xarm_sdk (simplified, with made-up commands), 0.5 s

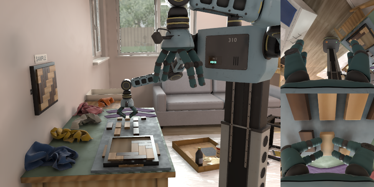R 156 -637 31, 0 0 -100, 77 -64 0, 20, tips 19 -18 108, 19 18 108, -19 18 108, -19 -18 108. L 560 108 396, 0 0 -100, 0 -100 0, 112, tips 19 66 131, 19 -66 131, -19 -66 131, -19 66 131. Camera 1074 537 491, -65 -74 -20, -75 66 -2
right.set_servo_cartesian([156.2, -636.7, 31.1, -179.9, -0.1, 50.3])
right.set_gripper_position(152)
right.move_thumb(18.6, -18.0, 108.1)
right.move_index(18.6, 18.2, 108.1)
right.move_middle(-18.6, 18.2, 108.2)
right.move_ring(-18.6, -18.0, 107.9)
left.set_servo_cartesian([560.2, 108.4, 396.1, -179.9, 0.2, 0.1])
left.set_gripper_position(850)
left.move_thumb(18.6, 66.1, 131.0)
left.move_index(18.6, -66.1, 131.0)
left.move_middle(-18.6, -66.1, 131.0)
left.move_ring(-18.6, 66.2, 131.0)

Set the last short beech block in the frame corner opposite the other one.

right.set_servo_cartesian([181.7, -578.5, 60.0, -179.8, -0.1, 50.2])
right.set_gripper_position(38)
right.move_thumb(18.6, -12.0, 105.1)
right.move_index(18.6, 8.7, 102.1)
right.move_middle(-18.6, 9.7, 103.2)
right.move_ring(-18.6, -9.5, 102.4)
left.set_servo_cartesian([560.1, 108.6, 396.2, -180.0, 0.2, 0.2])
